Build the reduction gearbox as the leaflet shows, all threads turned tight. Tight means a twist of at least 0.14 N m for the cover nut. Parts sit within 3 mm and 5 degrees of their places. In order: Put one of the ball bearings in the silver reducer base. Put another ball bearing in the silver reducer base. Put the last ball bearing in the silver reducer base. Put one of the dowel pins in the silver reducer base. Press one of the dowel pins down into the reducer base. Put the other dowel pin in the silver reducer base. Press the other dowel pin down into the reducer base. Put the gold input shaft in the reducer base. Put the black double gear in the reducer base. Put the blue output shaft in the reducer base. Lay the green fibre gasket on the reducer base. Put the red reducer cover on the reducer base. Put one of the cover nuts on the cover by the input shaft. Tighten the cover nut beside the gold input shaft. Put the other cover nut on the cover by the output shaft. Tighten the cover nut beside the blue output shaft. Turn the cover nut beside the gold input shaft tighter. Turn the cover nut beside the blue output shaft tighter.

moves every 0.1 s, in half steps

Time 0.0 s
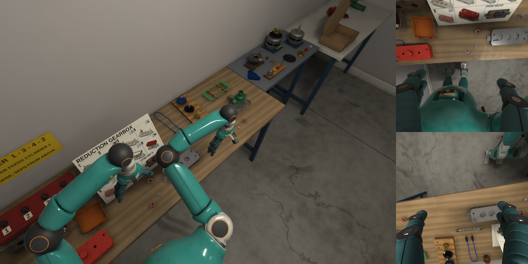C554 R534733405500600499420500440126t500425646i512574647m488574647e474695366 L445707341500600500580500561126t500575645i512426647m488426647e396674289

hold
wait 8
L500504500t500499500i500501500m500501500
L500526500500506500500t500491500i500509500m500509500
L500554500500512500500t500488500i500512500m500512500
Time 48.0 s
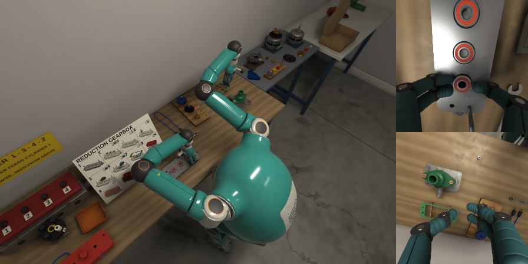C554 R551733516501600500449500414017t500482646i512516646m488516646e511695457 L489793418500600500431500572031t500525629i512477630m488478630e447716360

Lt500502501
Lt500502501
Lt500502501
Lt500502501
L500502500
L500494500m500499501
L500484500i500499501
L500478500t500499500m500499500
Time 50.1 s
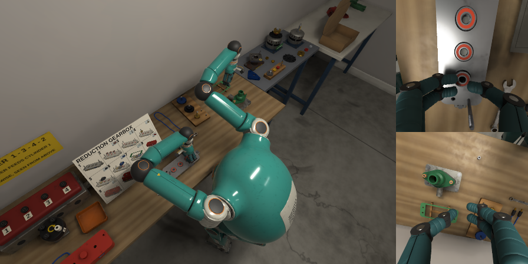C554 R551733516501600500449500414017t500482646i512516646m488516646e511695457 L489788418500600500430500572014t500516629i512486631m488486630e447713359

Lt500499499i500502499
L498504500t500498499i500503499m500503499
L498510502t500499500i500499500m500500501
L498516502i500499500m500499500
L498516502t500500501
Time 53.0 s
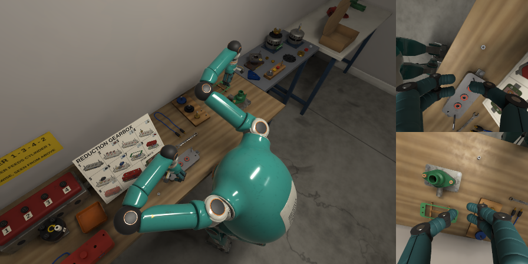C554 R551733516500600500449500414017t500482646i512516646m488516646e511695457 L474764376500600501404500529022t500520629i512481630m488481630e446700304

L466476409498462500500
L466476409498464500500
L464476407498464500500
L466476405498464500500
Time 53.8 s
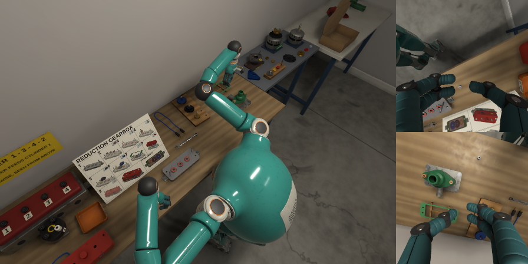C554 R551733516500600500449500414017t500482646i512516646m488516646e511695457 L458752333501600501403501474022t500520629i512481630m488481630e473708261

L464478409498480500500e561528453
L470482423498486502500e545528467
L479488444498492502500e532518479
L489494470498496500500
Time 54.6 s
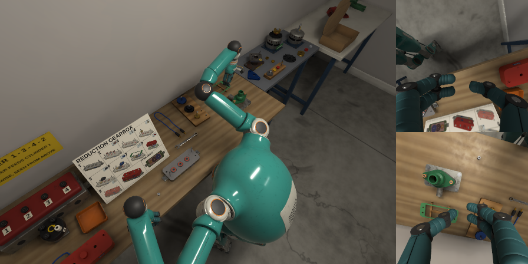C554 R551733516501600500449500414017t500482646i512516646m488516646e511695457 L451748315500600500407500463022t500520629i512481630m488481630e484714253

R504498502
R514494508502504496500
R526488515504508492500
R542482523506510486500e509514530
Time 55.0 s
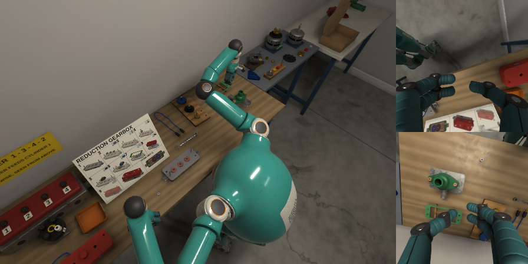C554 R553732518503600501447503415017t500482646i512516646m488516646e511695458 L451748315500600500407500463022t500520629i512481630m488481630e484714253

R559472529508514482500e513518540
R571464533510518476500e519522550
R585454534509522470500e523522552
R595444532511526464500e529528559
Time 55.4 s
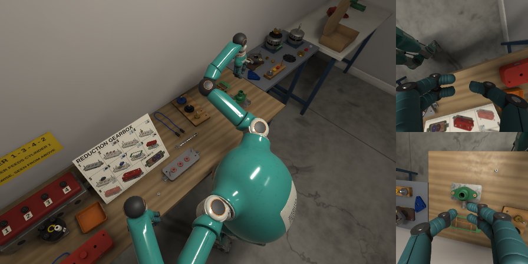C554 R571723526524597506437520425017t500482646i512516646m488516646e515700468 L451748315500600500407500463022t500520629i512481630m488481630e484714253

R605430526511528460500e537532565
R608420518511530452500e543540569
R608404510511534446500e551538567
R602392500509536440500e561538569
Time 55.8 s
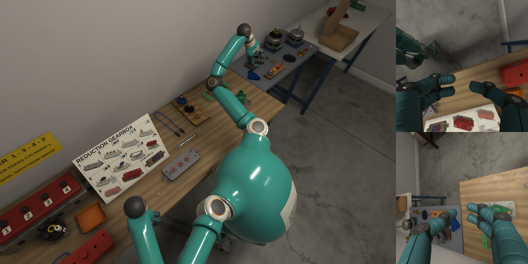C554 R595704529559581503434550444017t500482646i512516646m488516646e525707483 L451749315500600500407500463022t500520629i512481630m488481630e484713252

R590380490507538434500e567538563
R576370481505542428500e575540563
R554368475502542422500e583540560
R531364471498544418500e589536552
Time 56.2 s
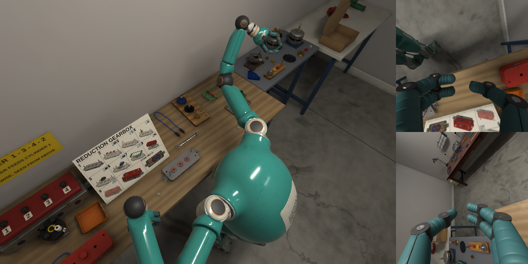C554 R609675524590540481456582463017t500482646i512516646m488516646e541714496 L451749315500600500407500463022t500520629i512481630m488481630e485713252

R505368472494548416500e593526544
R482374476492550414500e597520536
R462390485488550414500e597520528
R446406495484552414500e600512520 Le500500500
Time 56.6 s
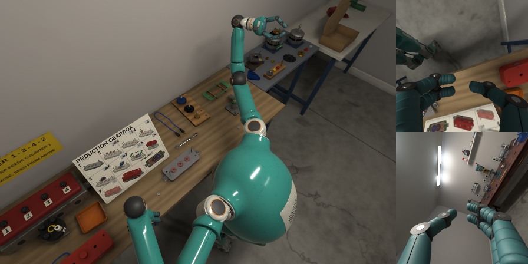C554 R604649519583481447500594465017t500482646i512516646m488516646e561718504 L451748315500600500407500463022t500520629i512481630m488481630e485713252

R436426507482554416500e600504512
R434446517482554420500e592496504
R441464527481554424500e586490500
R447478535481554428500e582484492
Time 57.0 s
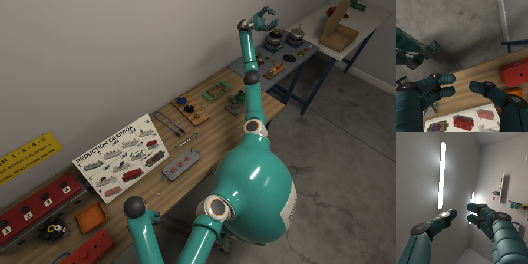C554 R589638523531437429533577445017t500482646i512516646m488516646e581718505 L451748315500600500407500463022t500520629i512481630m488481630e484714253

R457488539481554434500e578476486
R469498539483552440500
R481504538483550446500
R491506538485546452500
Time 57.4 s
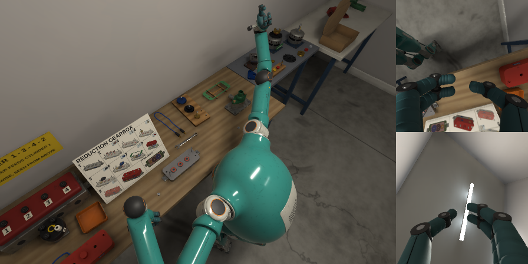C554 R581638532475426437536553423017t500482646i512516646m488516646e595713502 L451748315500600500407500463022t500520629i512481630m488481630e485713252

R501506532487542460500
R507504526489536466500
R506504520491530470500
R508502516494526476500
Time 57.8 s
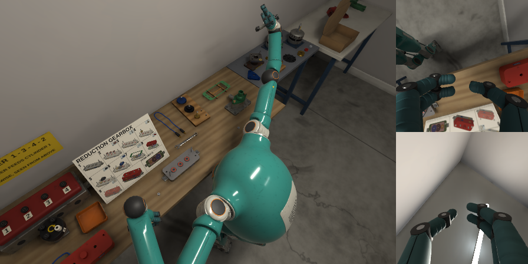C554 R582639538443433453526539412017t500482646i512516646m488516646e602708498 L451748315500600500407500463022t500520629i512481630m488481630e485713252

R508502512496520484500
R506500508496512490500
hold
hold
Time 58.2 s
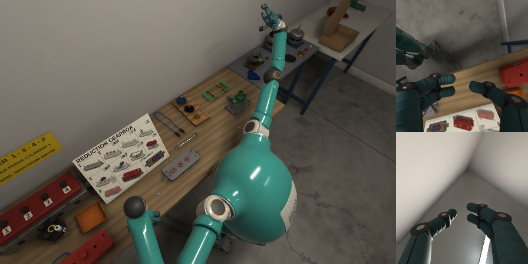C554 R583639540435436459522536409017t500482646i512516646m488516646e604706497 L451748315500600500407500463022t500520629i512481630m488481630e485713252

R500500500500500500500
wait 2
R498500500
R486506500500498494500
R466514501498494486500
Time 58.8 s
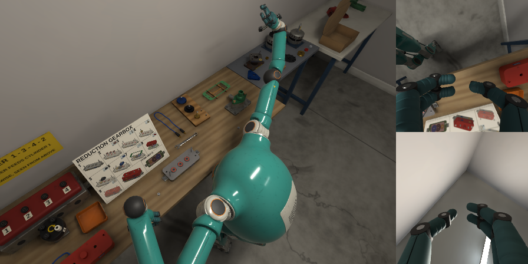C554 R581640540434437459524535409017t500482646i512516646m488516646e604706497 L451748315500600500407500463022t500520629i512481630m488481630e485713252

R442524501496492476500
R420538500495490466500
R400552496493486456500
R384568488493484448500
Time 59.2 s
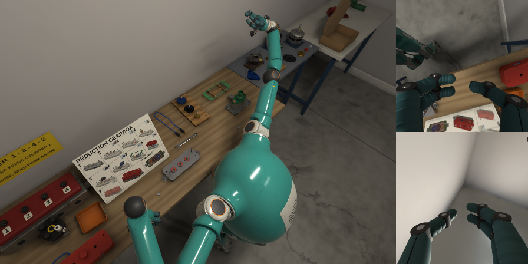C554 R565648539425452456537524410017t500482646i512516646m488516646e604707497 L451748315500600500407500463022t500520629i512481630m488481630e485713253

R372584480495482440500
R365602469499482432500e480512512
R367618459503482426500e480506510 L500500500
R375632448504482422500e482504508
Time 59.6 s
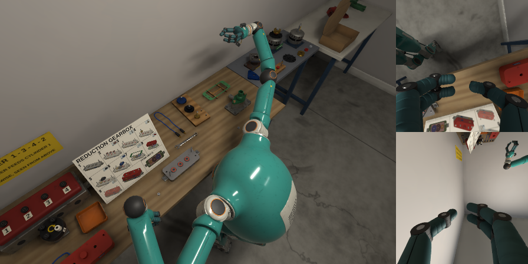C554 R534674531417496444556496417017t500482646i512516646m488516646e601710499 L451748315500600500407500463022t500520629i512481630m488481630e484713253

R387644440510484418500e482504506
R403652436516486418500e480504508
R423652437522488420500e478502506
R443648441531490423500e478502506
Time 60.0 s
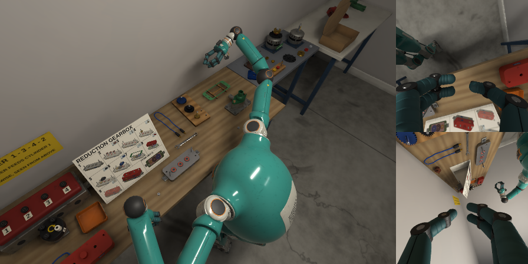C554 R516708518437549439555473421017t500482646i512516646m488516646e597711501 L451748315500600500407500463022t500520629i512481630m488481630e485713253

R463636447537490429500e478498504
R477626458541492435500e476496504
R489610468545494443500e480494502
R496594476547494451500e480494502
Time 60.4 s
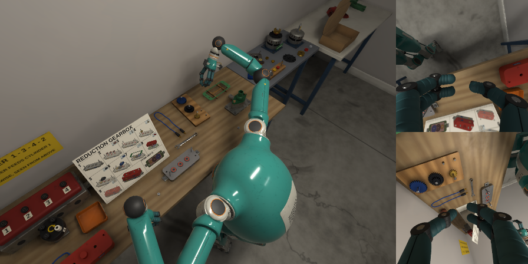C554 R513734510472586458547475416017t500482646i512516646m488516646e592710502 L451748315500600500407500463022t500520629i512481630m488481630e485713252

R500574486545494459500e482492500
R502560492543494467500e482492500
R504546496540496475500e486494500
R502534498534496481500e488494500
